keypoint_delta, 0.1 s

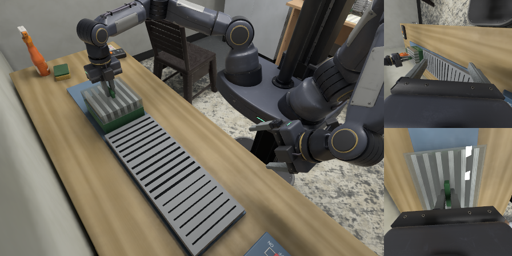R -295 529 674, -1 100 0, 77 1 64, 12. L 197 469 374, -45 71 54, 45 70 -55, 103. Base. Camera 1449, 1 73 68, 100 -2 0

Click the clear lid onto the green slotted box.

R500502500506500505497499497 L500500500500500501500500500 B500500500
